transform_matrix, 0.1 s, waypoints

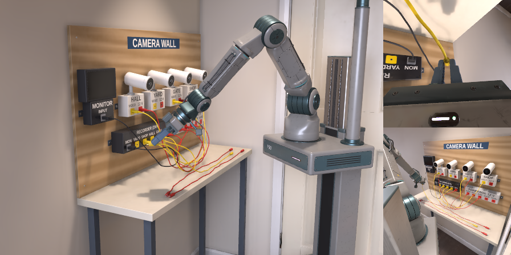R 691 -17 202, 72 -19 -67, 26 97 1, 11. Base. Camera 1076 1418 542, -34 -92 -19, -94 35 0
matrix: -0.647 0.259 0.718 0.691 0.179 0.966 -0.188 -0.017 -0.742 0.007 -0.671 0.202; gripper: 0.011
base: 0.000 0.000 0.000

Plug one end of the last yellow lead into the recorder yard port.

matrix: -0.586 0.479 0.654 0.689 0.320 0.878 -0.356 -0.054 -0.744 0.001 -0.668 0.207; gripper: 0.000
